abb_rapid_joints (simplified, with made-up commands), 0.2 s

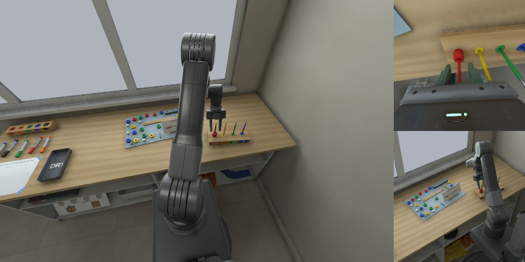R joints 20 57 78 -6 70 -10, 472 -246 94, -42 5 -91, -11 -99 0, 42. Torso joints 485. Base. Head -11 49. Camera -91 -17 764, 64 -13 -76, -20 -98 0
MoveAbsJ [20.4,57.0,77.5,-6.2,69.5,-10.4], v10, fine, tool0;
g_MoveTo 41.8;
Set_torso [485.2];
Set_base [0.0,0.0,0.0];
Set_head [-11.5,48.9];

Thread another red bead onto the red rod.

MoveAbsJ [20.2,52.1,77.0,-5.9,75.0,-10.9], v300, fine, tool0;
